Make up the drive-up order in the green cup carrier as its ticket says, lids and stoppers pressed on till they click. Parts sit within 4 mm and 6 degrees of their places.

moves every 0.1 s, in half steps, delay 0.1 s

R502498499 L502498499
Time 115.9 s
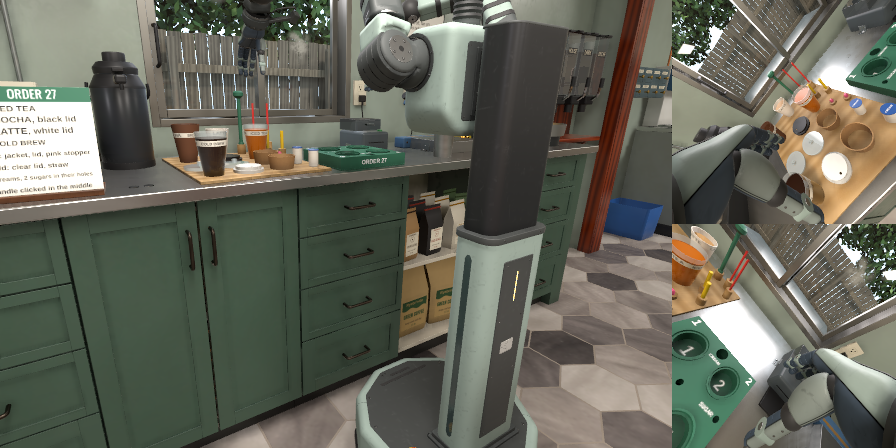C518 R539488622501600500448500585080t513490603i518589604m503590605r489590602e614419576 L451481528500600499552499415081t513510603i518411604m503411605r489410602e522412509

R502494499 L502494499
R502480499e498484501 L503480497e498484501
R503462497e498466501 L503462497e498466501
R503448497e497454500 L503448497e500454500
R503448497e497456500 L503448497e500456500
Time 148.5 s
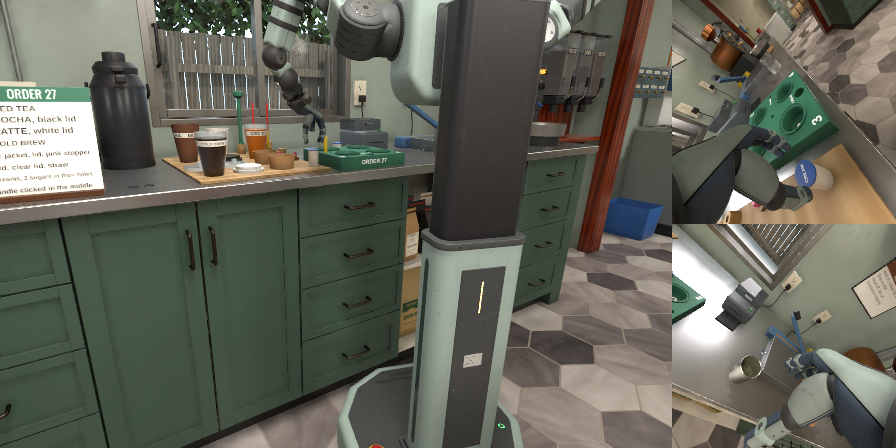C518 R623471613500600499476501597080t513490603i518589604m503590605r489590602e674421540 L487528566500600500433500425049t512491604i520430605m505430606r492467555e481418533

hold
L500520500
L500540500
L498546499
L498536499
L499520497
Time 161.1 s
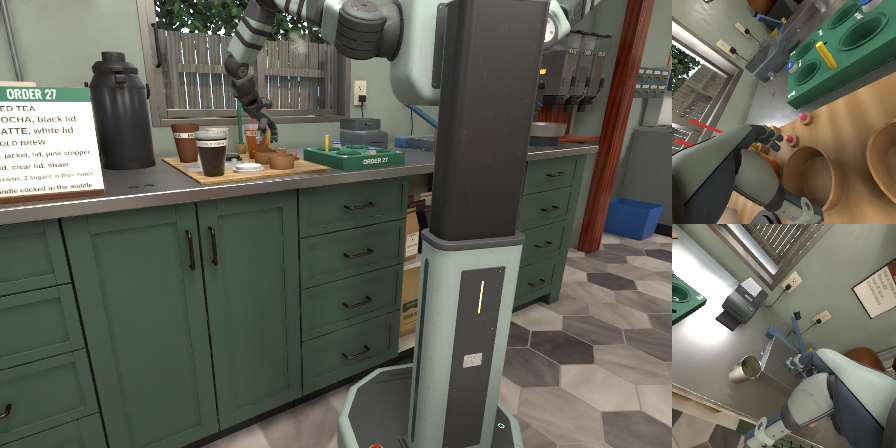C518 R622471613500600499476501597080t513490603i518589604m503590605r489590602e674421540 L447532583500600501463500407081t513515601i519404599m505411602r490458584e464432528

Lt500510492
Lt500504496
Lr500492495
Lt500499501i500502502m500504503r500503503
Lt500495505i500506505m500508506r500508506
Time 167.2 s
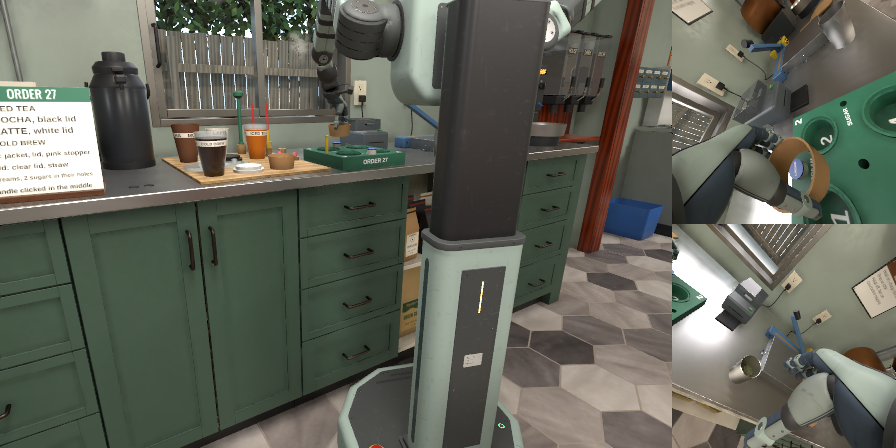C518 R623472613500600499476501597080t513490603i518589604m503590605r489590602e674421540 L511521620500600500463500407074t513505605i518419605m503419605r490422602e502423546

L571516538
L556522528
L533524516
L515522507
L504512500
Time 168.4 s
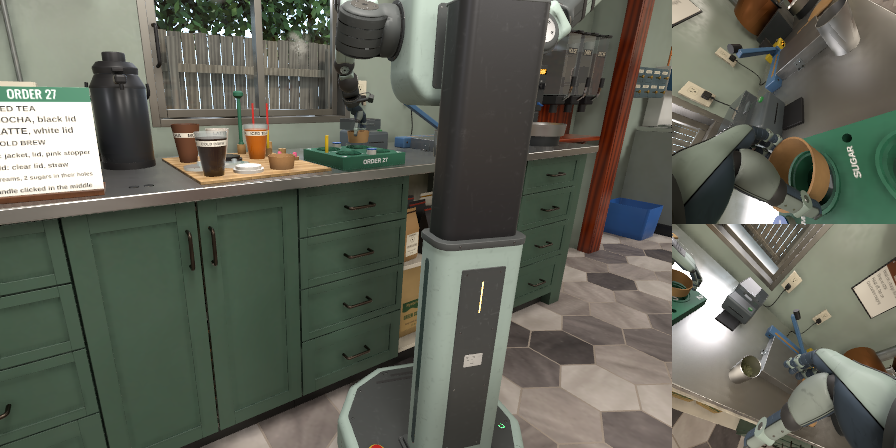C518 R623471613500600499476501597080t513490603i518589604m503590605r489590602e674421540 L526528628500600500463500407074t513505605i518419605m503419605r490422602e512433553

hold
Lt499495501r500502501
hold
hold
hold
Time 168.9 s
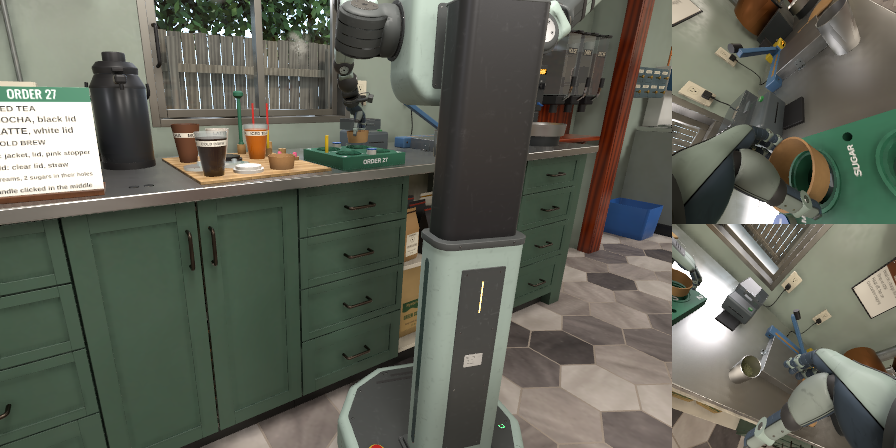C518 R623471613500600499476501597080t513490603i518589604m503590605r489590602e674421540 L526528628500600501463500407074t513505605i518419605m503419605r490422603e512432553

L498498496r500501500
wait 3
L498506499500500504500
L500514500502500508500
L502520501503500507500
L500518500504500505500
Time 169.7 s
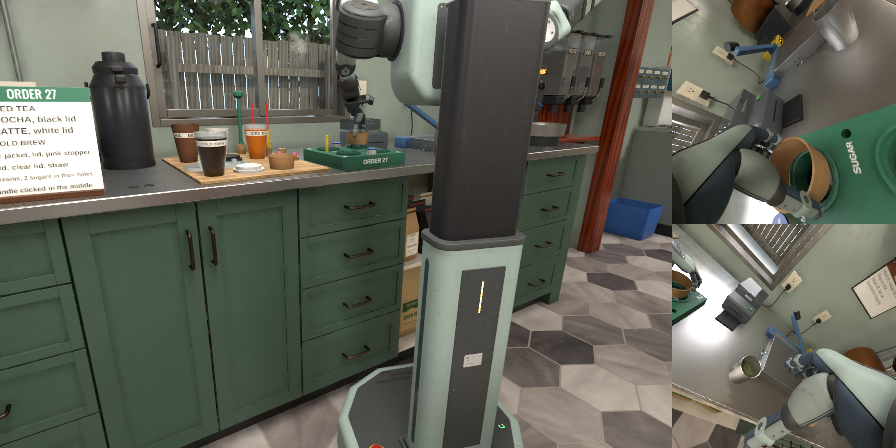C518 R623471613500600499476501597080t513490603i518589604m503590605r489590602e674421540 L526530629496600501463500407074t513505605i518419605m503419605r490422603e514433553

L498516499
L498512496
L498506496
hold
hold
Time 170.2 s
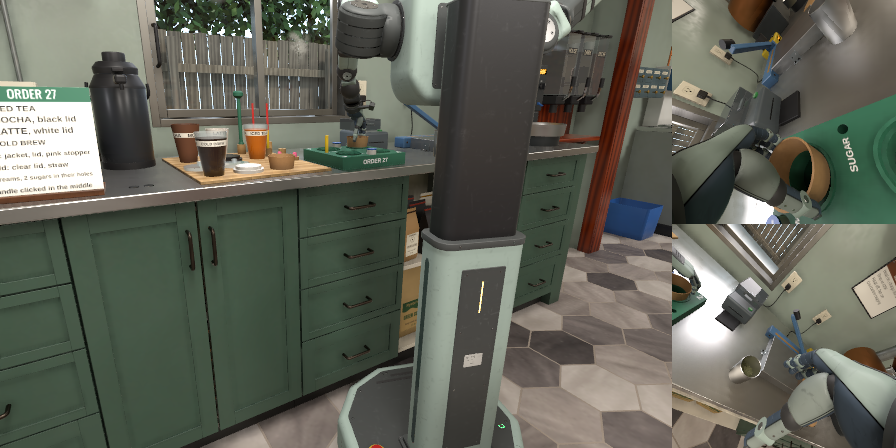C518 R623471613500600499476501597080t513490603i518589604m503590605r489590602e674421540 L526533629495600502463500407074t512505605i518419605m503419605r490422603e515436554

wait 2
Lt500498500i500501500m500501500r500501500
Lt501500500i500500501m500500501r500501500
Lt500501500i500499500m500499500r500499500
Li500499500
Lt500501500i500499500m500498500r500498500
Li500498500m500498500r500498500
Lt500504499i500495500m500494500r500494500
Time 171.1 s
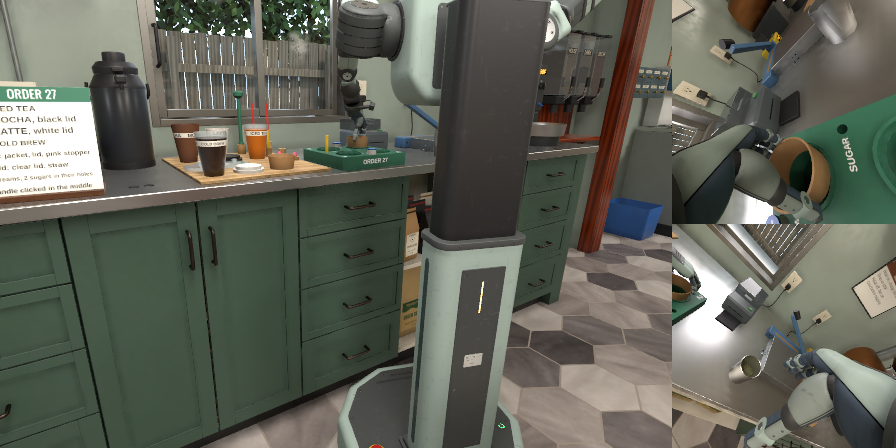C518 R623471613500600499476501597080t513490603i518589604m503590605r489590602e674421540 L526533629495600502463500407077t512508604i518417605m503418606r490421603e515436554

Lt500509496i500491497m500491498r500488498
Lt500510495i500491496m500490497r500486497
Lt500506497
Lt500501499
hold
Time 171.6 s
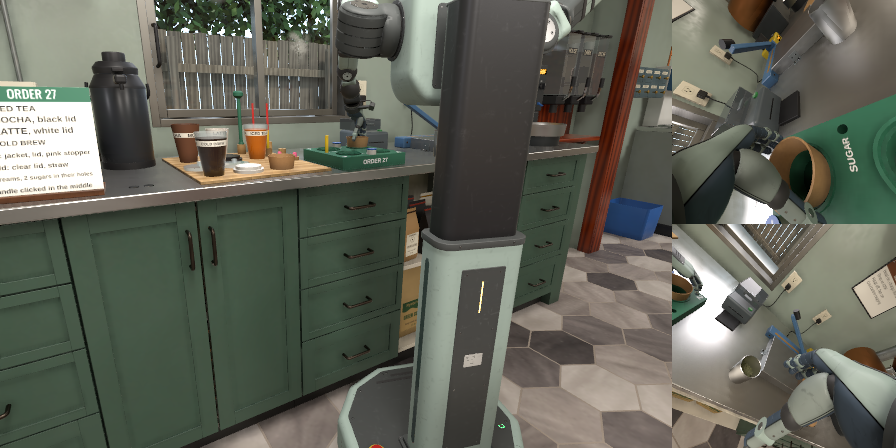C518 R623472613500600499476501597080t513490603i518589604m503590605r489590602e674421540 L526533629495600502463500407081t513516600i518407602m503407603r490407600e515436554

hold
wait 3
L499476497
L498454496
L491440487500500500500
L479442473
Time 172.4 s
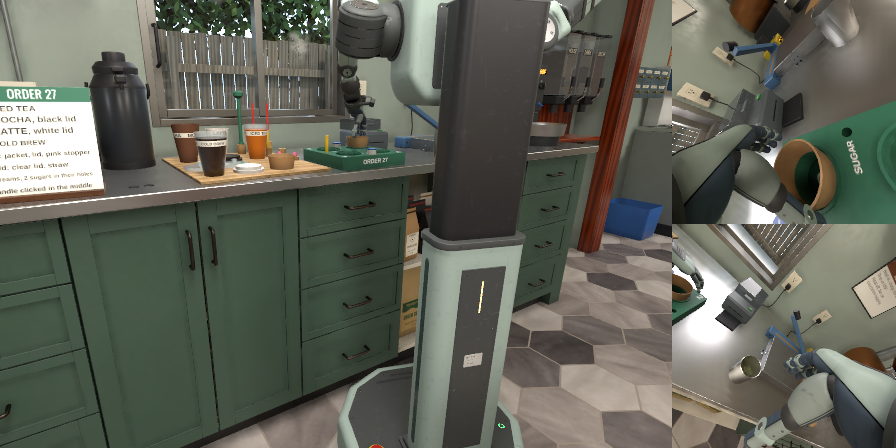C518 R623472613500600499476501597080t513490603i518589604m503590605r489590602e674421540 L526529629495600502463500407081t513515600i518406601m503406603r490405600e515433553

L458452450
L436470429498500499500
L423484416
L421494412499500497500
L422500410499500497500
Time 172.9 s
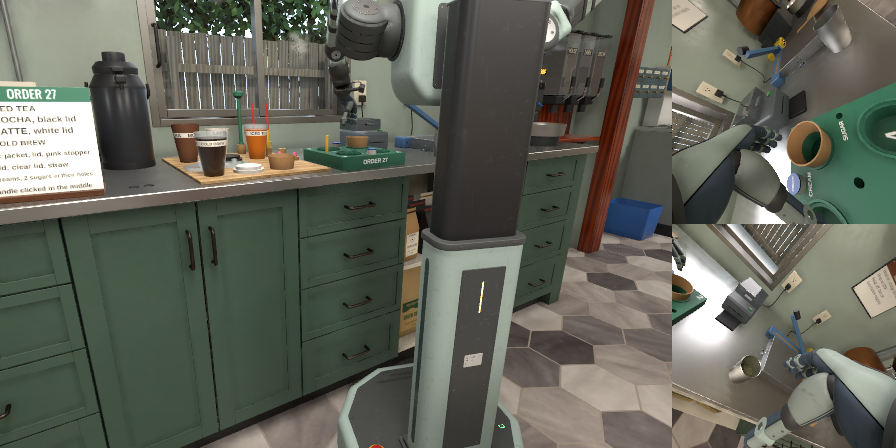C518 R623471613500600499476501597080t513490603i518589604m503590605r489590602e674421540 L514519616495600502463500407081t513515600i518406601m503406603r490405600e509419545

L424504411
L424508411497500498500
L423510413
L423514413
L423516413499500497500
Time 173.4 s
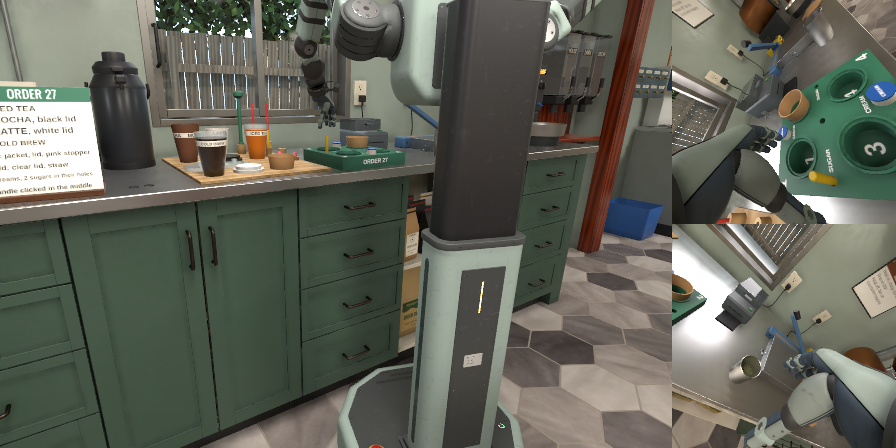C518 R623472613500600499476501597080t513490603i518589604m503590605r489590602e674421540 L494520593497600501463500407081t513515600i518406601m503406603r490405600e494413536

L424518411
L425520412
L426522415498500499500
L428526419
L439526428498500499500
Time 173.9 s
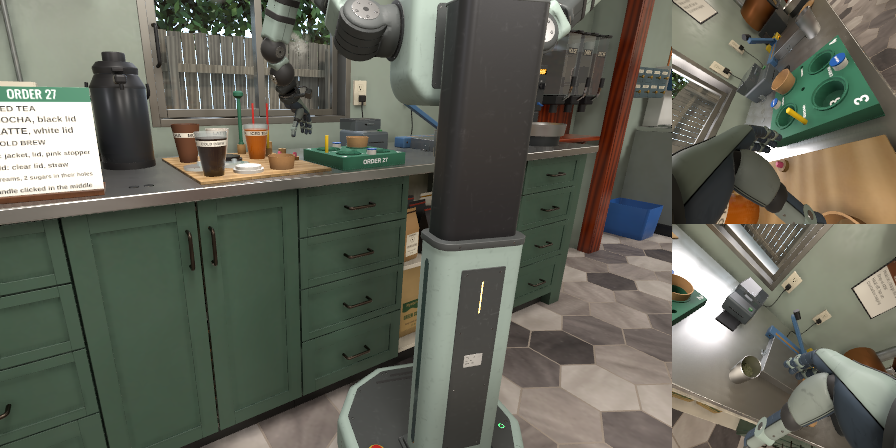C518 R622471613500600499476501597080t513490603i518589604m503590605r489590602e674421540 L474525571499600501463500407081t513515600i518406601m503406603r490405600e476414526

L452526441
L468524461498500499500
L482522477
L490512489
hold
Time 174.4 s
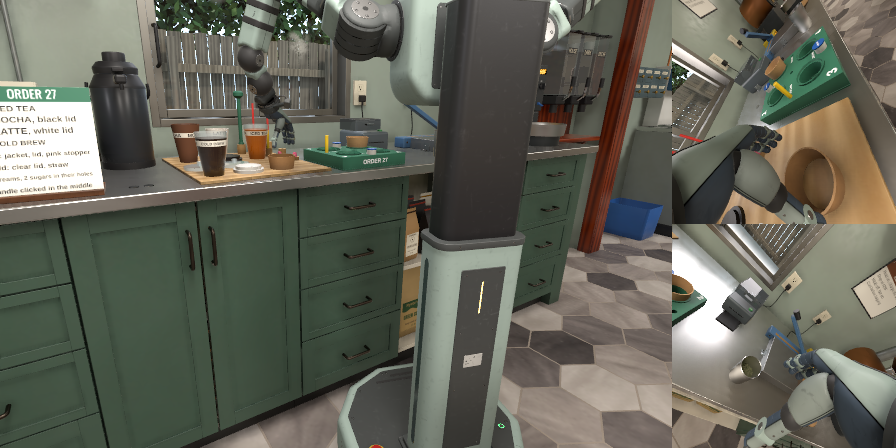C518 R622471613500600499476501597080t513490603i518589604m503590605r489590602e674421540 L463531558500600500463500407081t513515600i518406601m503406603r490405600e466420520

hold
hold
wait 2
L503500499
L504500500
hold
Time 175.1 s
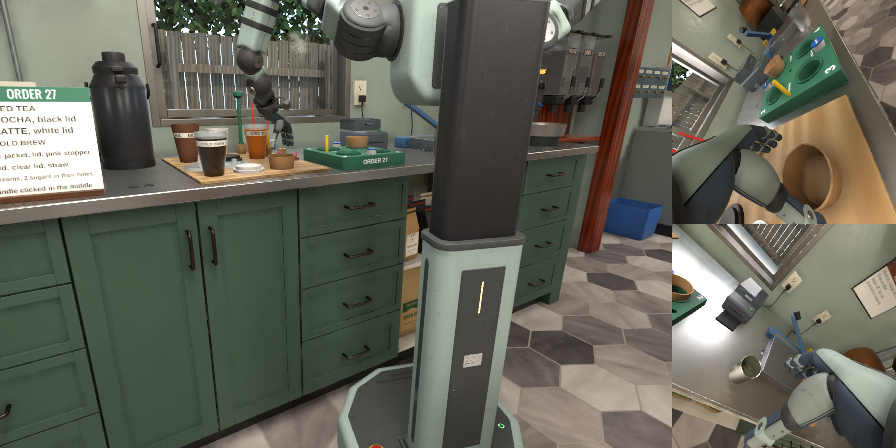C518 R622471613500600499476501597080t513490603i518589604m503590605r489590602e674421540 L463532558500600499463499407081t513515600i518406601m503406603r490405600e466421520

hold
hold
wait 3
L499518497
L498538496503498499500
L498542496
